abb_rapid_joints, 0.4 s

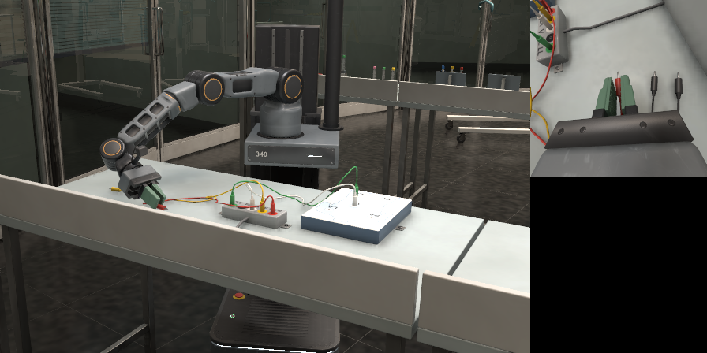R joints 42 80 44 59 82 56, 602 -271 60, 44 74 -51, 86 -51 1, 11. Torso joints 544. Base. Camera 2110 188 598, -95 -11 -29, -12 99 1
MoveAbsJ [41.8,79.6,43.6,58.7,81.8,55.7], vmax, fine, tool0;
g_MoveTo 10.9;
Set_torso [544.2];
Set_base [0.0,0.0,0.0];

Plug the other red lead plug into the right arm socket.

MoveAbsJ [34.0,71.4,41.8,45.3,97.8,53.5], vmax, fine, tool0;
g_MoveTo 0.3;
